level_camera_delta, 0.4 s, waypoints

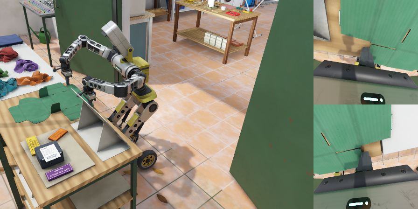R -669 1098 1936, 0 100 0, -61 0 79, 0. L -419 1100 1614, 1 100 0, -62 1 79, 0. Base. Camera 1114, 3 55 84, 100 -6 0

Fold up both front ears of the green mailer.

R504475495499500500500 L496475506501500502501 B500500500
